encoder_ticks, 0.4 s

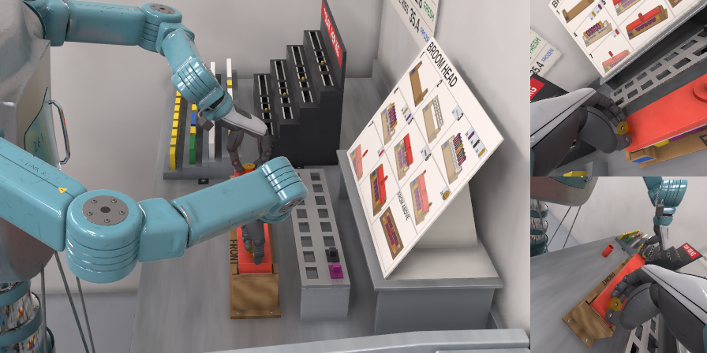R joints 82 40 -82 79 113 -69 -67, 510 -159 122, 0 0 -100, -13 99 0, 23, tips 15 28 124, 24 65 125, 6 66 125. L joints 80 34 -86 112 39 -91 92, 508 129 124, 0 0 -100, -97 -26 0, 25, tips 14 -27 124, 24 -67 126, 7 -67 125. Torso joints 321. Base. Camera 461 -1185 899, 5 85 -52, 100 -5 2
2982,2501,1111,2943,3334,1267,1289,23,15,28,124,24,65,125,6,66,125,2962,2431,1064,3321,2489,1010,3098,25,14,-27,124,24,-67,126,7,-67,125,321,0,0,2048

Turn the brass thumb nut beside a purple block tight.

2990,2411,1125,2804,3363,1102,1066,20,15,27,124,24,62,125,6,62,125,2944,2351,1092,3256,2493,852,3264,17,15,-28,124,24,-61,126,7,-60,125,321,0,0,2048
